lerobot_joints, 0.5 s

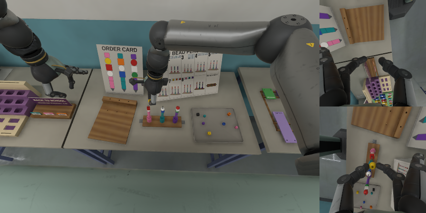R joints 91 9 -99 89 -72 7 158, 488 62 222, -7 16 -98, 97 23 -3, 14, tips 0 -17 145, 23 95 136, 0 15 147, -23 95 136. L joints 131 65 -127 117 -83 15 120, 446 378 333, 0 -1 -100, -95 30 0, 27, tips 0 23 144, 23 -100 131, 0 -22 146, -23 -102 129. Torso joints 854. Base. Head 2 59. Camera 124 7 765, 52 2 -86, 4 -100 0
{"right_j1.pos": 91.5, "right_j2.pos": 9.0, "right_j3.pos": -99.1, "right_j4.pos": 89.5, "right_j5.pos": -72.2, "right_j6.pos": 6.8, "right_j7.pos": 157.7, "right_grip.pos": 11, "right_thumb_x.pos": 0.0, "right_thumb_y.pos": -16.7, "right_thumb_z.pos": 144.9, "right_index_x.pos": 23.0, "right_index_y.pos": 94.9, "right_index_z.pos": 135.8, "right_middle_x.pos": 0.0, "right_middle_y.pos": 15.2, "right_middle_z.pos": 147.1, "right_ring_x.pos": -23.0, "right_ring_y.pos": 95.2, "right_ring_z.pos": 135.6, "left_j1.pos": 131.2, "left_j2.pos": 65.5, "left_j3.pos": -127.0, "left_j4.pos": 117.0, "left_j5.pos": -83.5, "left_j6.pos": 14.8, "left_j7.pos": 119.7, "left_grip.pos": 21, "left_thumb_x.pos": 0.0, "left_thumb_y.pos": 23.1, "left_thumb_z.pos": 144.3, "left_index_x.pos": 23.0, "left_index_y.pos": -100.2, "left_index_z.pos": 131.4, "left_middle_x.pos": 0.0, "left_middle_y.pos": -21.7, "left_middle_z.pos": 146.3, "left_ring_x.pos": -23.0, "left_ring_y.pos": -102.4, "left_ring_z.pos": 129.1, "t1.pos": 854.0, "forward.pos": 0.0, "left.pos": 0.0, "turn_left.pos": 0.0, "pan.pos": 2.0, "tilt.pos": 58.6}

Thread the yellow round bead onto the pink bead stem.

{"right_j1.pos": 90.5, "right_j2.pos": 8.2, "right_j3.pos": -99.7, "right_j4.pos": 88.3, "right_j5.pos": -71.4, "right_j6.pos": 6.0, "right_j7.pos": 157.0, "right_grip.pos": 0, "right_thumb_x.pos": 0.0, "right_thumb_y.pos": -12.6, "right_thumb_z.pos": 143.5, "right_index_x.pos": 23.0, "right_index_y.pos": 95.8, "right_index_z.pos": 134.8, "right_middle_x.pos": 0.0, "right_middle_y.pos": 8.2, "right_middle_z.pos": 144.1, "right_ring_x.pos": -23.0, "right_ring_y.pos": 96.2, "right_ring_z.pos": 134.6, "left_j1.pos": 131.2, "left_j2.pos": 65.6, "left_j3.pos": -127.0, "left_j4.pos": 117.0, "left_j5.pos": -83.5, "left_j6.pos": 14.8, "left_j7.pos": 119.6, "left_grip.pos": 22, "left_thumb_x.pos": 0.0, "left_thumb_y.pos": 23.2, "left_thumb_z.pos": 144.3, "left_index_x.pos": 23.0, "left_index_y.pos": -102.6, "left_index_z.pos": 129.0, "left_middle_x.pos": 0.0, "left_middle_y.pos": -21.7, "left_middle_z.pos": 146.3, "left_ring_x.pos": -23.0, "left_ring_y.pos": -102.5, "left_ring_z.pos": 129.1, "t1.pos": 854.0, "forward.pos": 0.0, "left.pos": 0.1, "turn_left.pos": 0.0, "pan.pos": 2.0, "tilt.pos": 58.6}
